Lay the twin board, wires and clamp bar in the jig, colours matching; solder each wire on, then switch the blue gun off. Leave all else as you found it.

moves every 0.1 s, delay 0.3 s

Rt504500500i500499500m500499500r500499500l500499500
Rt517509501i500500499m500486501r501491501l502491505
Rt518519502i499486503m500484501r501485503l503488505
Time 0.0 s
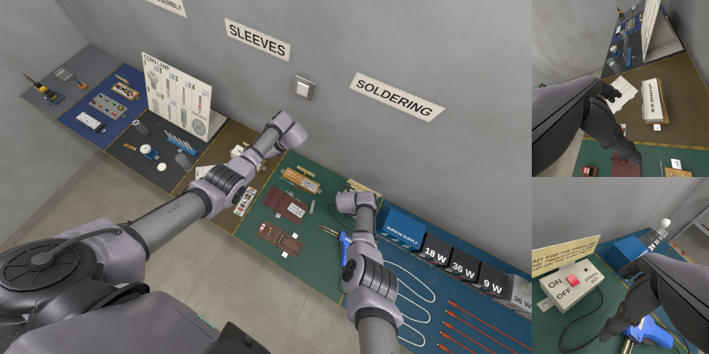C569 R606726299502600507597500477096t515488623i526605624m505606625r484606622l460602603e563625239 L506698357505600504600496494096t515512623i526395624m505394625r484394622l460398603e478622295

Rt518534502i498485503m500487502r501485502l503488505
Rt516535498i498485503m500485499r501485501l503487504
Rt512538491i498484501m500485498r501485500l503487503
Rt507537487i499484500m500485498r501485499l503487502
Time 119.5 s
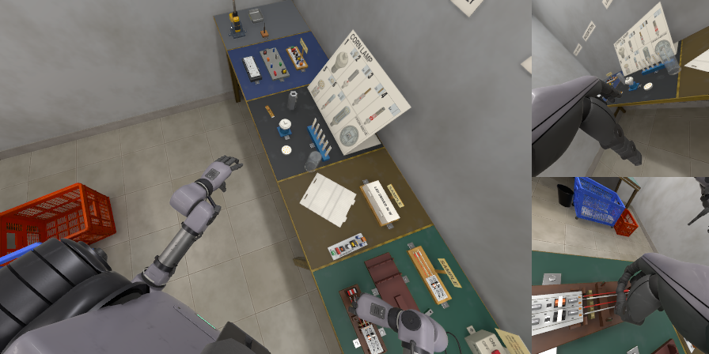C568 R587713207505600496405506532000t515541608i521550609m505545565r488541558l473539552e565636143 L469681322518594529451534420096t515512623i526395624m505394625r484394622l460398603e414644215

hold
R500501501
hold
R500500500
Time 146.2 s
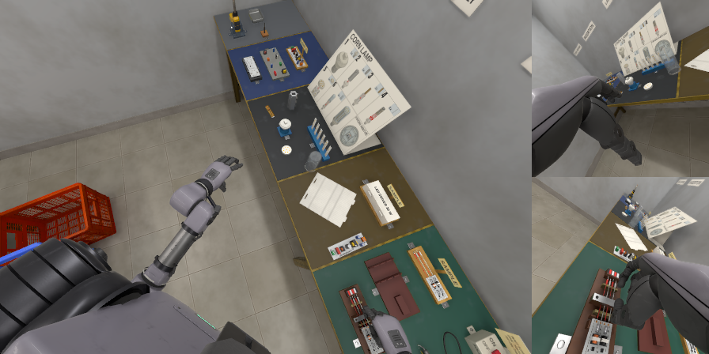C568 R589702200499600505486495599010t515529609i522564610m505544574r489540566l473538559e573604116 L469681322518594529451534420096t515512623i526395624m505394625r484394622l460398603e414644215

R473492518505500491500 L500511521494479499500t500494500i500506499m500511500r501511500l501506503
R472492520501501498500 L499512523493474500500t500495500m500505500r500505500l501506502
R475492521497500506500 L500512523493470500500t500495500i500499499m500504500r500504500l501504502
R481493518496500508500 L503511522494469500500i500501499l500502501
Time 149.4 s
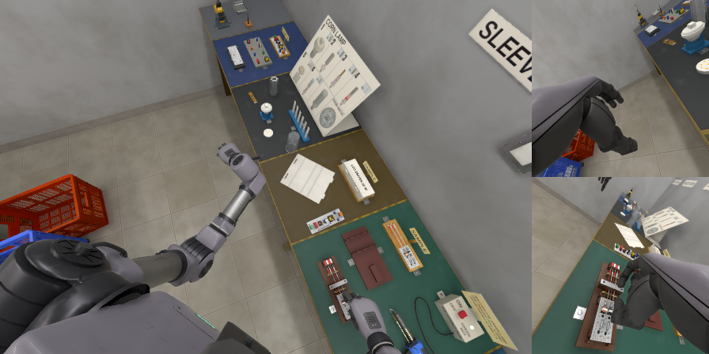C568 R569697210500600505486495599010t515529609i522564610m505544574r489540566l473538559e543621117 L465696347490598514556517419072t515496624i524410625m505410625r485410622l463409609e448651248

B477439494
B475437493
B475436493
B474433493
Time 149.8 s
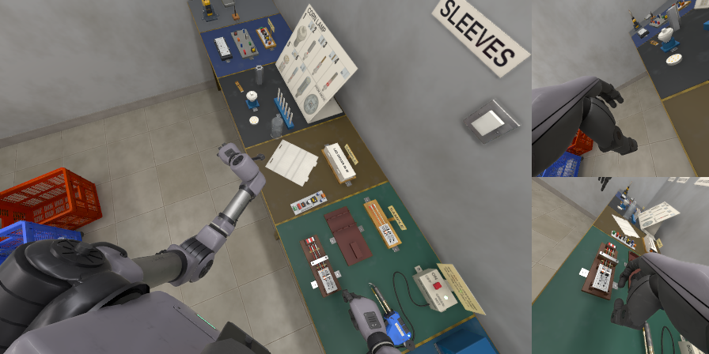C569 R572696208500600505487495599010t515529609i522564610m505544574r489540566l473538559e545619116 L468695346490598514556518419072t515496624i524410625m505410625r485410622l463409609e450649247

B473430493
B473429493
B472428493
B472426492
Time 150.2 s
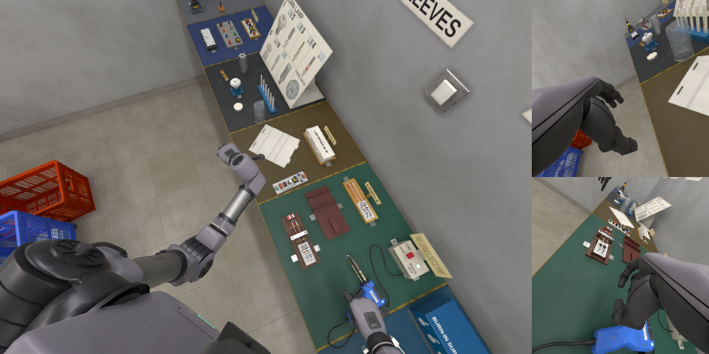C568 R570700208500600505487495599010t515529609i522564610m505544574r489540566l473538559e543623116 L466699346490598514556517419072t515496624i524410625m505410625r485410622l463409609e448653247

B472427492
B472426492
B471426492
B471426492
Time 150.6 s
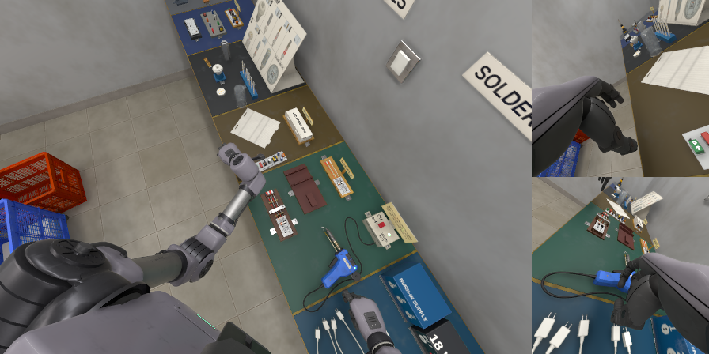C569 R573698206500600505487495599010t515529609i522564610m505544574r489540566l473538559e545622115 L469697345490598514555517418072t515496624i524410625m505410625r485410622l463409609e450652247

B472427493
B472428493
B473430493
B473430492
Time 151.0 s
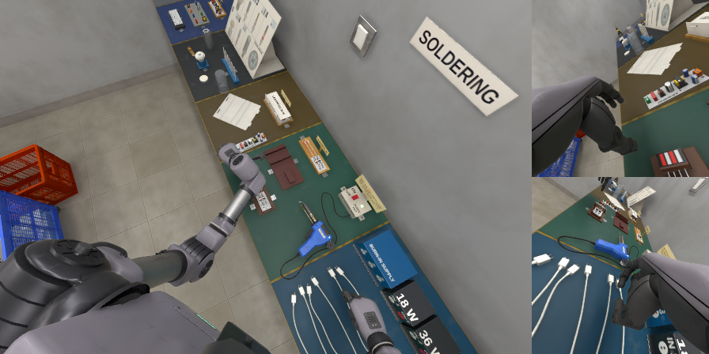C568 R570697209500600505486495599010t515529609i522564610m505544574r489540566l473538559e543620118 L466696347490598514556517419072t515496624i524410625m505410625r485410622l463409609e447650249

B474432493
B475434493
B476437494
B476440493
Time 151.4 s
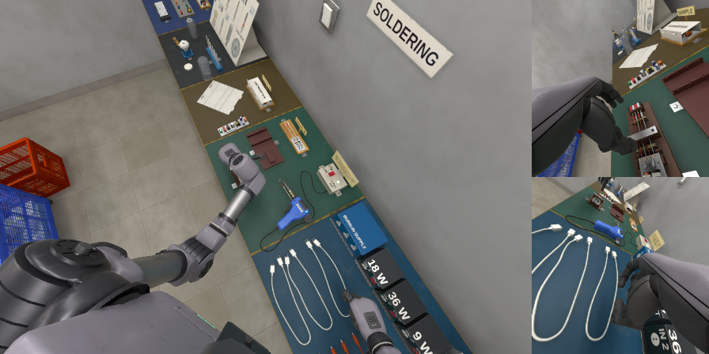C569 R574699207500600505487495599010t515529609i522564610m505544574r489540566l473538559e546622115 L471698345490598514555517418072t515496624i524410625m505410625r485410622l463409609e452652247

B477442494
B479444494
B480448495
B482452495
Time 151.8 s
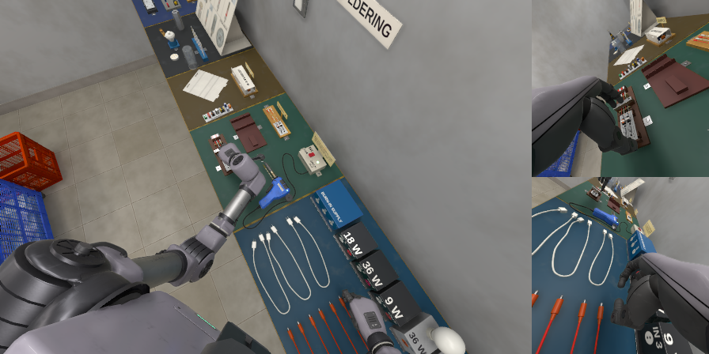C569 R571700211500600505486495599010t515529609i522564610m505544574r489540566l473538559e545623118 L466699347490598514556517419072t515496624i524410625m505410625r485410622l463409609e448653249

B483455495
B484458495
B485463496
B487467497
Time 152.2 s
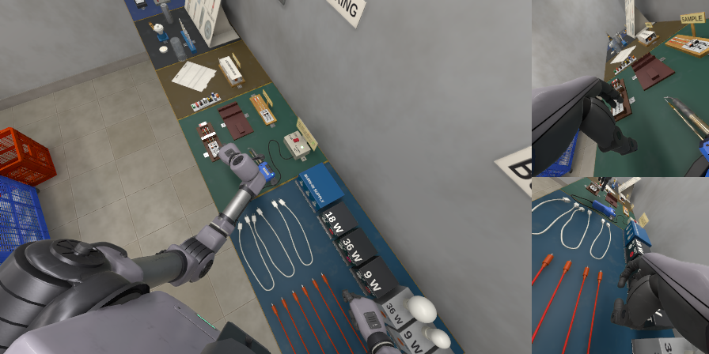C568 R571696211500600505488495599010t515529609i522564610m505544574r489540566l473538559e544620119 L469695350490598515555518418072t515496624i524410625m505410625r485410622l463409609e450650251

B489472497
B491475497
B493480498
B494485499
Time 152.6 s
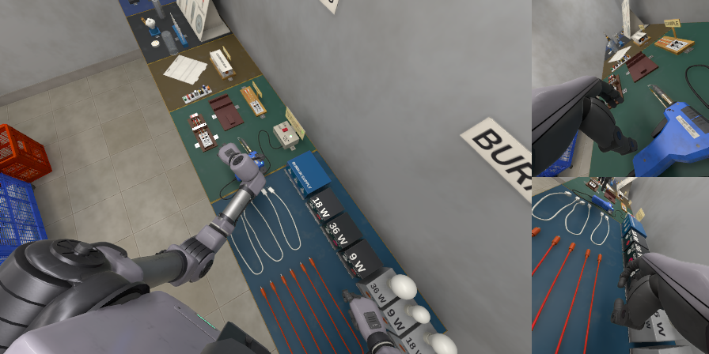C569 R573699209500600505486495599010t515529609i522564610m505544574r489540566l473538559e548622115 L468698346490598514556517419072t515496624i524410625m505410625r485410622l463409609e452652246

B496489499
B497493499
hold
hold
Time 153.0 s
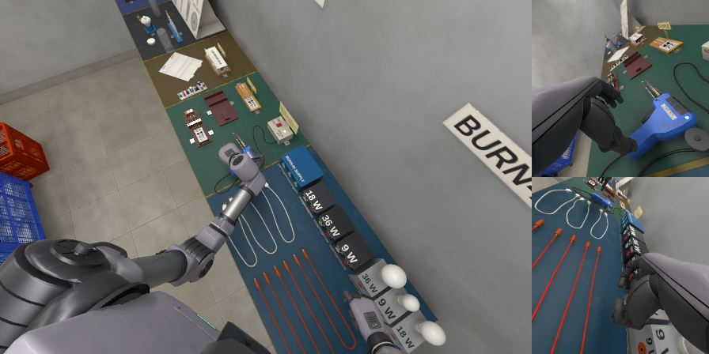C569 R569697212500600505486495599010t515529609i522564610m505544574r489540566l473538559e545621117 L464697348490598514556518419072t515496624i524410625m505410625r485410622l463409609e449651247

hold
hold
hold
hold
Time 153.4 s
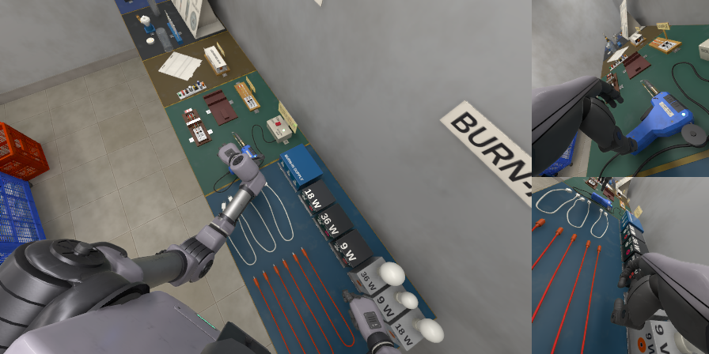C569 R567701209500600505486495599010t515529609i522564610m505544574r489540566l473538559e542624114 L462700346490598514556518419072t515496624i524410625m505410625r485410622l463409609e447654245

L502500501
L504500502
hold
hold
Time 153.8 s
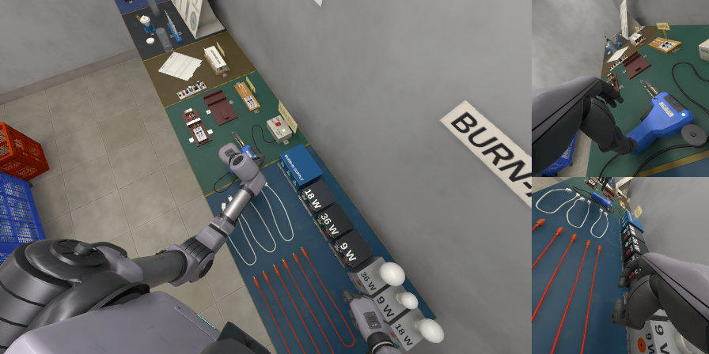C569 R567701209500600505486495599010t515529609i522564610m505544574r489540566l473538559e542624114 L463700346490598514556517419072t515496624i524410625m505410625r485410622l463409609e447654245

hold
hold
hold
L501504501498499499500
L501510502496498497500
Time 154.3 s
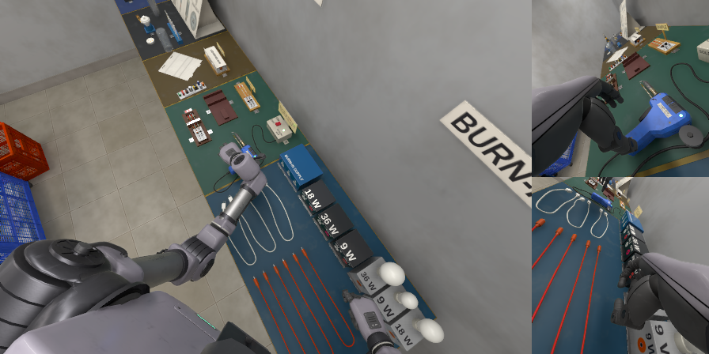C569 R567701209500600505486495599010t515529609i522564610m505544574r489540566l473538559e542624114 L464700347490598514556517419072t515496624i524410625m505410625r485410622l463409609e448654245

L502517504493497495500
L502521504491497494500
L502522503492498494500
L501521502495498496500
L500520501497499498500
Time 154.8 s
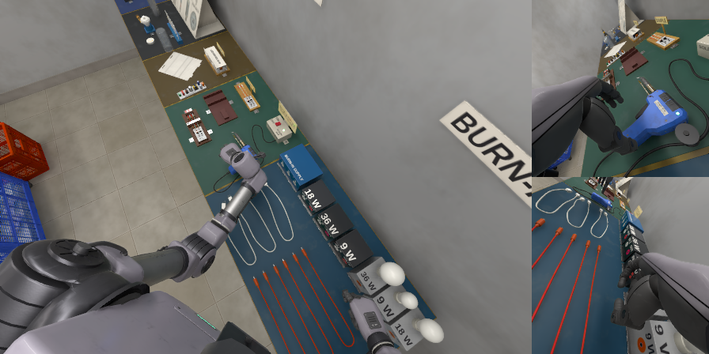C569 R567701209500600505486495599010t515529609i522564610m505544574r489540566l473538559e542624114 L464704347494599509558511420072t515496624i524410625m505410625r485410622l463409609e448654249

L500519501
L500517500
L500514500
L500508500
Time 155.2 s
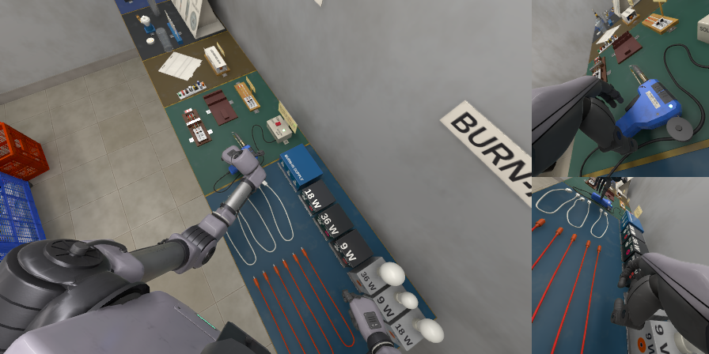C569 R567701209500600505486495599010t515529609i522564610m505544574r489540566l473538559e542624114 L465713348499600500561500421072t515496624i524410625m505410625r485410622l463409609e448653254

hold
hold
hold
Lt500497500i500504500m500504500r500503500l501503501
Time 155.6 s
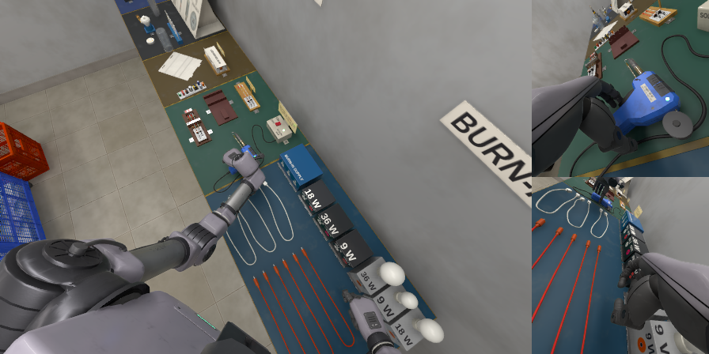C569 R567701209500600505486495599010t515529609i522564610m505544574r489540566l473538559e542624114 L465719348500600500561500421072t515496624i524410625m505410625r485410622l463409609e448652255

Lt500495500i499505500m500505500r500505500l501505501
Li500501500m500505500
Lt500496500m500505500r500505500l501504500
Lt500496500m500505500r500505500l501504500
Lt500496500m500505500r500505500l501504500
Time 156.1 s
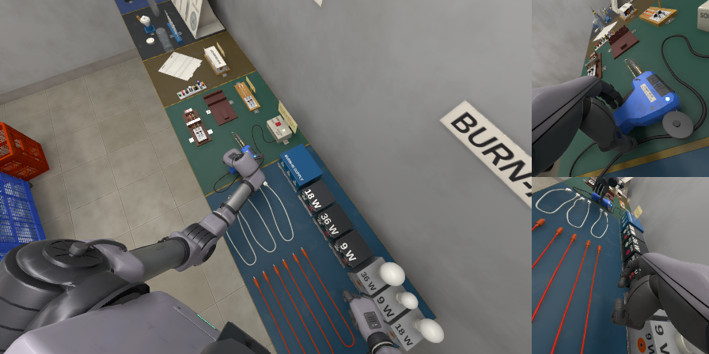C569 R567701209500600505486495599010t515529609i522564610m505544574r489540566l473538559e542624114 L465719348500600500561500421065t515493624i524412625m505414625r486413622l464414610e448652255

Lt500496500m500505500r500505500l501504500
Lt500496500m500505500r500505500l501503500
Lt500496500m500505500r500505500l501503500
Lt500496500m500505500r500505500l501503500
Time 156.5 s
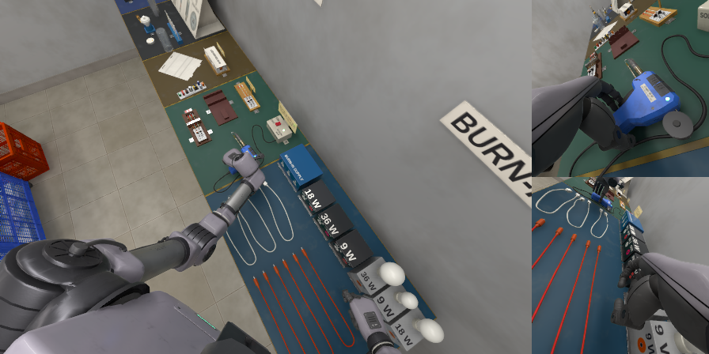C569 R567701209500600505486495599010t515529609i522564610m505544574r489540566l473538559e542624114 L465719348500600500561500421058t515489624i524411625m505419625r486419622l465419610e448652255

Lt500496500m500505500r500505500l501503500
Lt500496500m500505500r500505500l501503500
Lt499496500m500505500r500505500l501503500
Lt499496500m500505500r500505500l501503500
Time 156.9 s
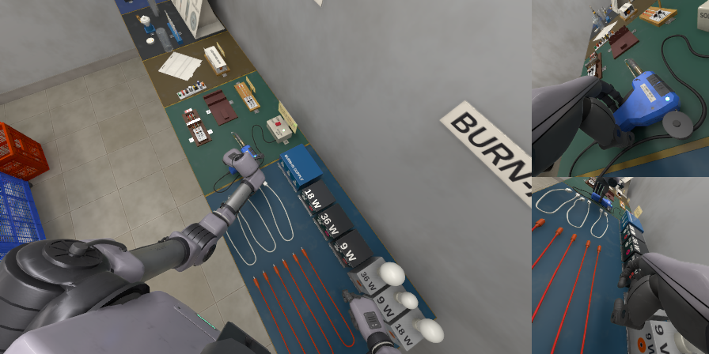C569 R567701209500600505486495599010t515529609i522564610m505544574r489540566l473538559e542624114 L465719348500600500561500421051t515484624i524411625m505426625r487425622l466423610e448652255

Lt500496500m500505500r500505500l501504500
Lt501493499i500505500m500502499r500496500l500500499
Lt502479495i499512500m500505498l500499500
Lt503467489i499519499m500509496
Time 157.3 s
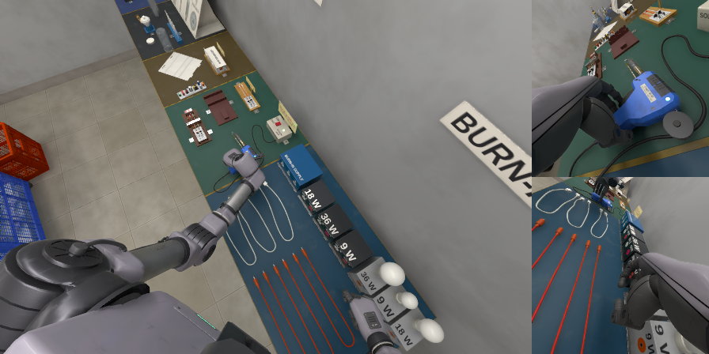C569 R567701209500600505486495599010t515529609i522564610m505544574r489540566l473538559e542624114 L465719348500600500561500421045t515481625i524411625m505431626r487431622l466427610e448652255

Lt503465488i499520499m500510496
Lt504465487i498520498m500515495r500501500l500501500
Lm500518494r500503500l501503500
hold
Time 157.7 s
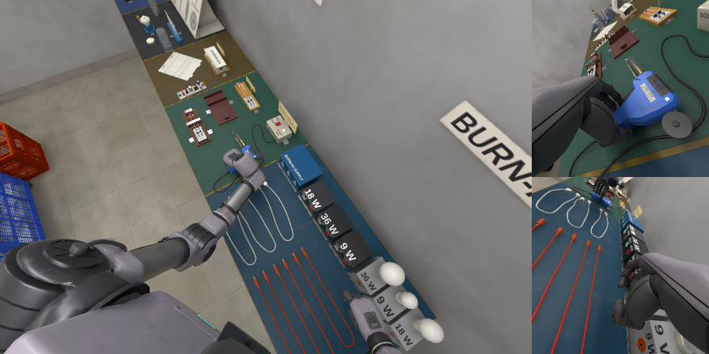C569 R567701209500600505486495599010t515529609i522564610m505544574r489540566l473538559e542624114 L465719348500600500561500421039t515476624i524416626m505429626r487427622l466426610e448652255

Li499516498
hold
hold
L500494500
L500487500
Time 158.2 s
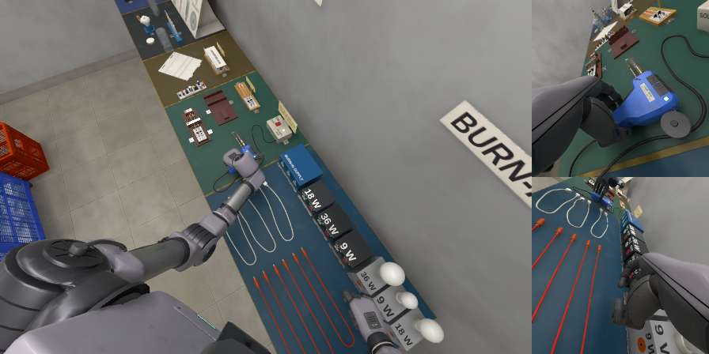C569 R567701209500600505486495599010t515529609i522564610m505544574r489540566l473538559e542624114 L465719348500600500561500421037t514475624i524418626m505429626r487429622l467429610e448652255

L500482501
L499480501500500499500t505467488r500505499
L492479503501498496500
L483479504501496492500
L473479506501494485500r500502500
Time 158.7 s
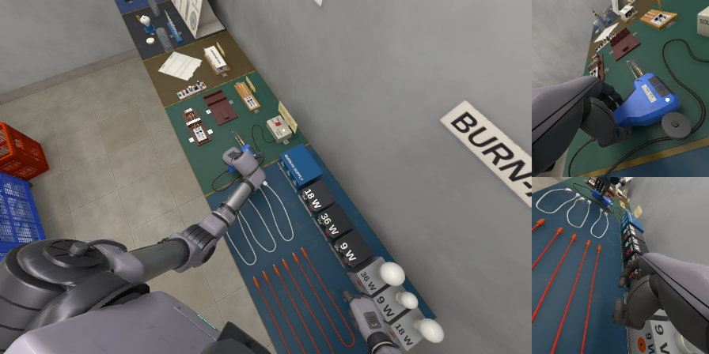C569 R567701209500600505486495599010t515529609i522564610m505544574r489540566l473538559e542624114 L465715348499600500561500421037t514475624i524418626m505429626r487429622l467429610e448653254

L467479507501493480500
L465481508501491476500
L465483508500490474500r500500499
L465485508499490472500
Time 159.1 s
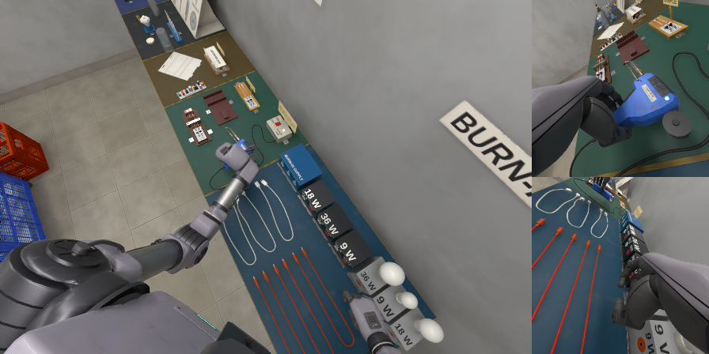C569 R567701209500600505486495599010t515529609i522564610m505544574r489540566l473538559e542624114 L459706349512599501565493424037t515476624i524418626m505429626r487431622l467429610e440654253

L466487507498491473500m500518494r500502499
L466488507497491472500
L466488507496492472500
L464488507495493473500
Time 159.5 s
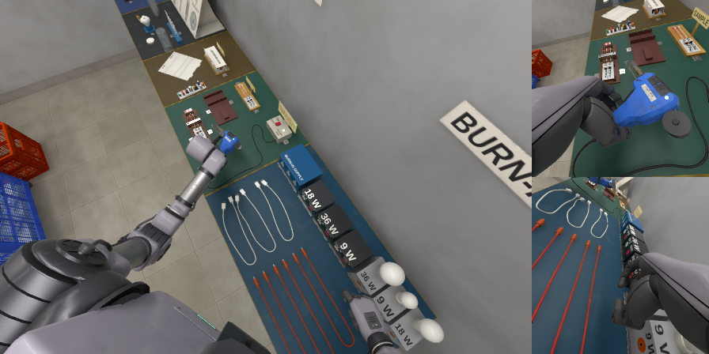C569 R567701209499600505486495599010t515529609i522564610m505544574r489540566l473538559e542624114 L446699353546589505567469433037t515475624i524418626m505429626r487430621l467429610e412651256

L464488508495494475500
L466489508496494479500
L469489508497495482500
L475491507498497488500
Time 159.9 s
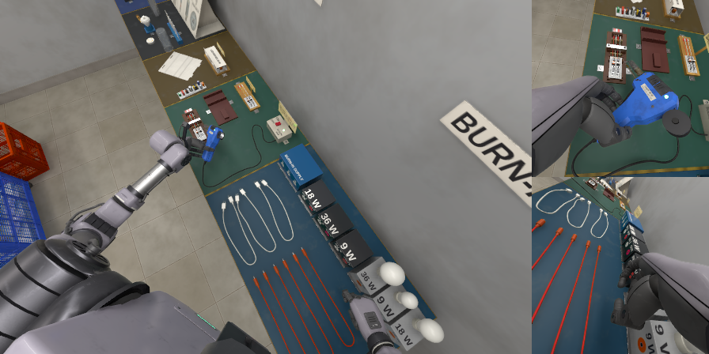C569 R567701209499600505486495599010t515529609i522564610m505544574r489540566l473538559e542624114 L434693355576565507556440443036t516475624i524418626m505429626r487430621l467429610e382634260

L481492506499499493500
L490496503499500497500
hold
hold
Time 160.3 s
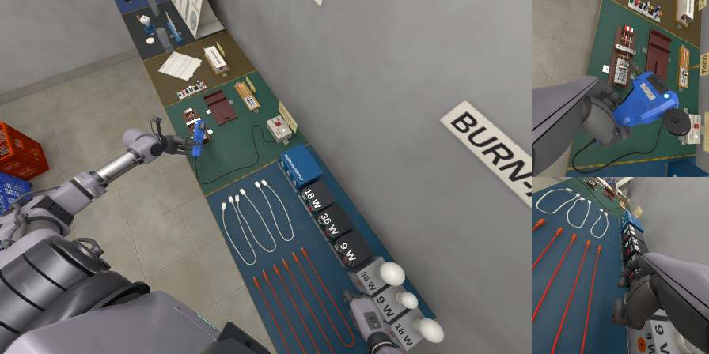C569 R567701209500600505486495599010t515529609i522564610m505544574r489540566l473538559e542624114 L422688358589544510543425449036t516475624i524418626m505429626r487430621l467429610e368617266

hold
Lt503468488m500519493r500503500l500499500
hold
hold
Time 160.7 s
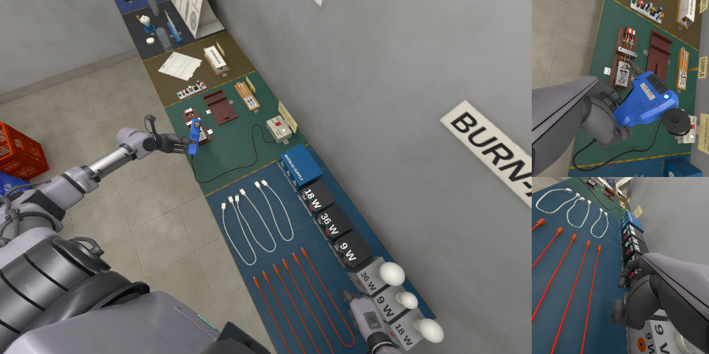C569 R567701209500600505486495599010t515529609i522564610m505544574r489540566l473538559e542624114 L420687359590541510540423450036t516475624i524418626m505429626r487430621l467429610e367614268

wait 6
L499504502
L498509504
L499511504
L499509502
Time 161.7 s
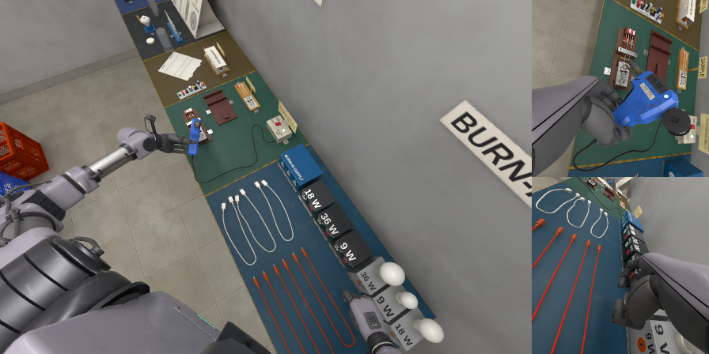C569 R567701209500600505486495599010t515529609i522564610m505544574r489540566l473538559e542624114 L420687359590542510541423450036t516475624i524418626m505429626r487431622l467428610e367614268

L499507501
L499505501
L500503500
L500501500
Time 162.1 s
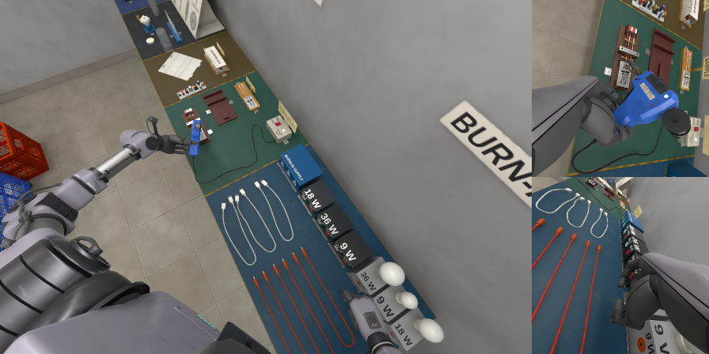C569 R567701209500600505486495599010t515529609i522564610m505544574r489540566l473538559e542624114 L419692360591541510540423450036t516475624i524418626m505429626r487431622l467428610e370619268

hold
hold
hold
hold
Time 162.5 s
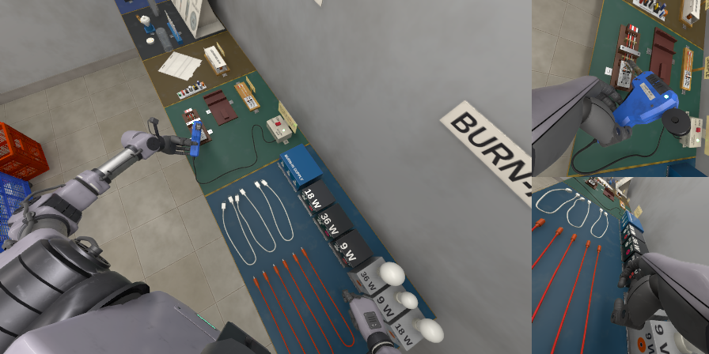C569 R567701209500600505486495599010t515529609i522564610m505544574r489540566l473538559e542624114 L419693360590542510541423450036t516475624i524418626m505429626r487431622l467428610e371620267

hold
hold
hold
hold
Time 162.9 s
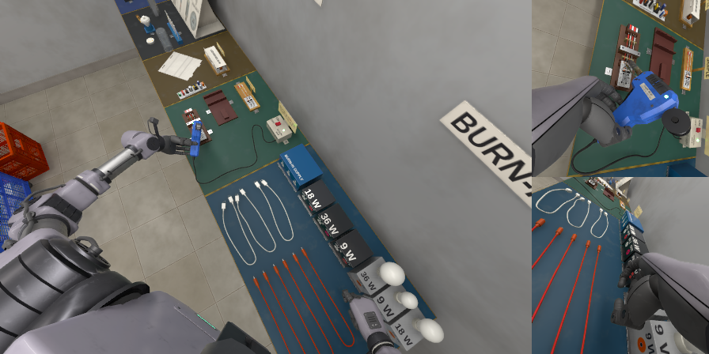C569 R567701209500600505486495599010t515529609i522564610m505544574r489540566l473538559e542624114 L419693360590542510541423450036t516475624i524418626m505429626r487431622l467428610e371620267

hold
L500500500
hold
hold
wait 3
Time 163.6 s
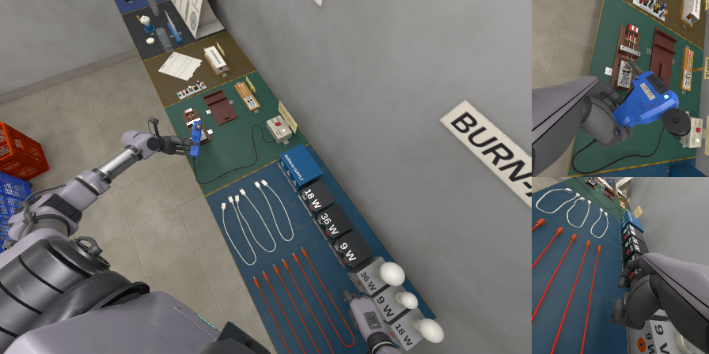C569 R567701209500600505486495599010t515529609i522564610m505544574r489540566l473538559e542624114 L419693360590542510541423450036t516475624i524418626m505429626r487431622l467428610e371620267

hold
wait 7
L499496501
L499491501
L500486500
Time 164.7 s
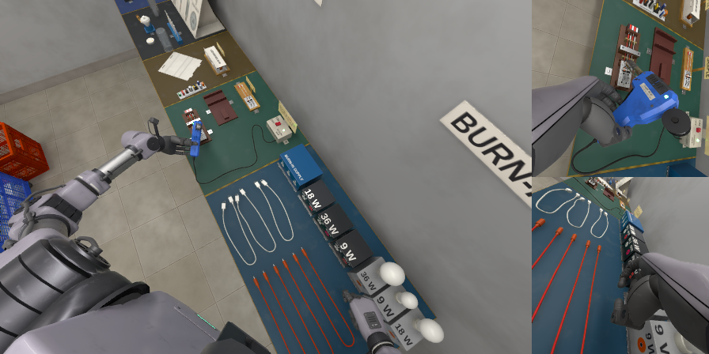C569 R567701209500600505486495599010t515529609i522564610m505544574r489540566l473538559e542624114 L419693360590542510541423450036t516475624i524418626m505429626r487431622l467428610e371620267

L501483500
L501483501
L500485501
L500491500
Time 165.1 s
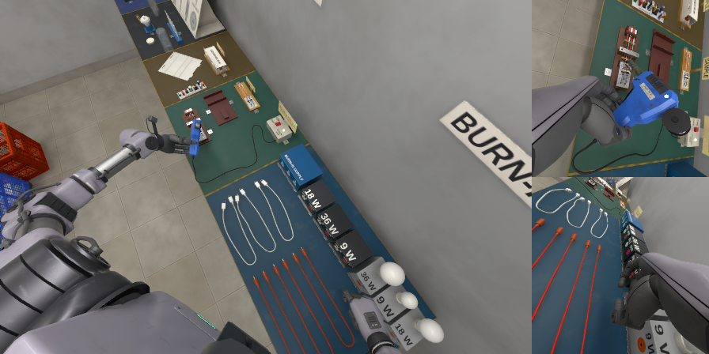C569 R567701209500600505486495599010t515529609i522564610m505544574r489540566l473538559e542624114 L419690360590542510541423450036t516475624i524418626m505429626r487431622l467428610e369617268

hold
hold
hold
L499499501
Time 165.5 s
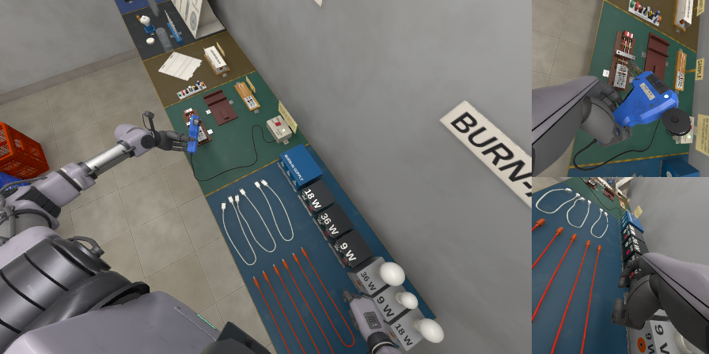C569 R567701209500600505486495599010t515529609i522564610m505544574r489540566l473538559e542624114 L419684360590542510541423450036t516475624i524418626m505429626r487431622l467428610e366611269

hold
Li501491500
Li501486499
Li501485498
Li502485497
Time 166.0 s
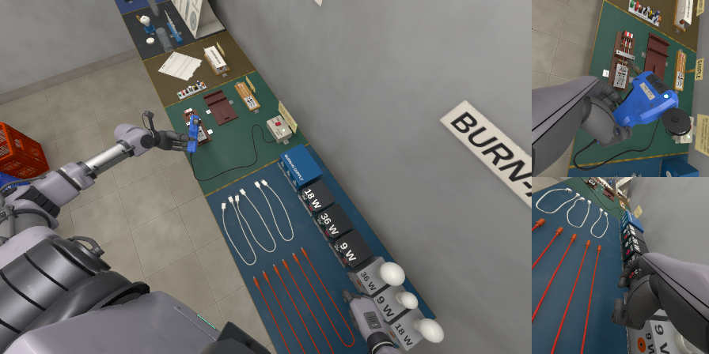C569 R567701209500600505486495599010t515529609i522564610m505544574r489540566l473538559e542624114 L419684360590541510541423450036t516475624i524418626m505429626r487431622l467428610e366611269

Lt500473490m500523492r500504499
Lt498475490i500495499m500524491
Lt496477491i500500501
Li500502502
